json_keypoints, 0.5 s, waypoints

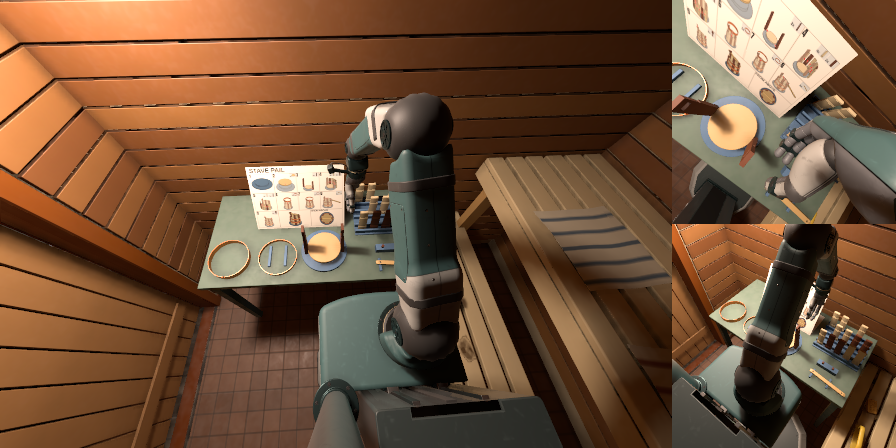R 494 78 1069, -70 2 -71, 71 -5 -70, 29, tips 15 24 125, 24 69 125, 6 69 126. Base. Head -4 58. Camera 9 168 1744, 53 -4 -85, -7 -100 0
{"arm": {"points": [578.4, 76.2, 1154.6, 476.6, 79.8, 1086.5, 511.7, 77.1, 1051.8], "thumb": [14.9, 24.4, 124.5], "index": [23.8, 68.9, 125.4], "middle": [6.5, 68.8, 125.6]}, "base": [0.0, 0.0, 0.000], "head": [-0.067, 1.011]}

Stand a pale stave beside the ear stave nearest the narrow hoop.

{"arm": {"points": [569.0, 122.3, 1155.3, 507.1, 41.9, 1086.5, 522.4, 74.8, 1052.4], "thumb": [15.1, 24.8, 124.9], "middle": [6.4, 68.9, 125.6]}}
